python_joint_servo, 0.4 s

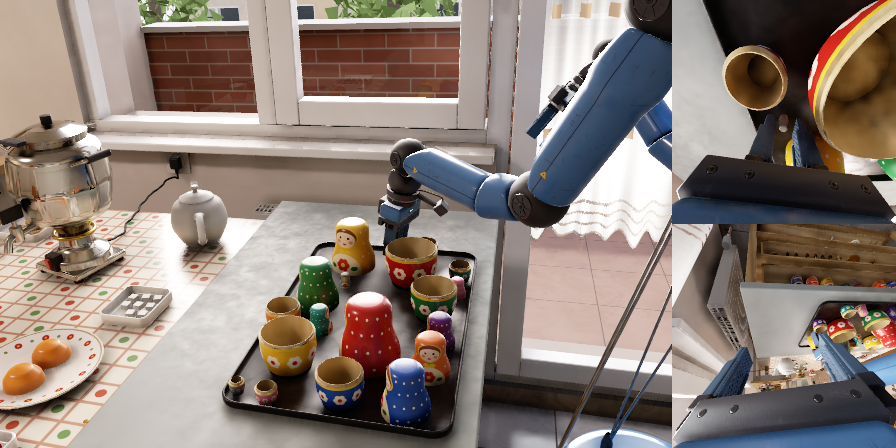R joints 23 -9 141 35 -109 -44, 408 -223 230, 47 39 -79, -64 77 0, 94. L joints -14 22 74 -3 -86 18, 591 97 35, 17 1 -98, -7 100 0, 27. Torso joints 690. Base. Camera -122 1113 676, 59 -69 -42, -77 -63 -5
right.servo_j([0.404, -0.150, 2.458, 0.615, -1.901, -0.772])
right.gripper.move(0.094)
left.servo_j([-0.251, 0.377, 1.292, -0.053, -1.503, 0.319])
left.gripper.move(0.027)
torso.move(0.690)
base.move(0.000, 0.000, 0.000)

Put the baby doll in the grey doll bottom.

left.servo_j([-0.251, 0.377, 1.290, -0.053, -1.501, 0.319])
left.gripper.move(0.000)
